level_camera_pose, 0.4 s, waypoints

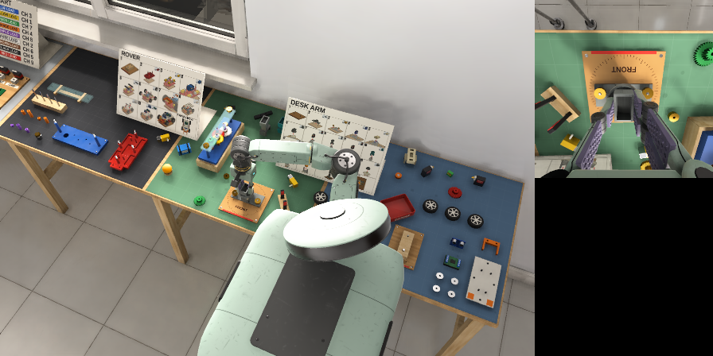R -136 1582 1065, -1 100 0, -91 -1 41, 27. Base. Camera 1669, -3 82 57, 100 3 0
R466895516499600500409499541027 B500500500

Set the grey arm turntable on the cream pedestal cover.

R466896516499600500409499541039
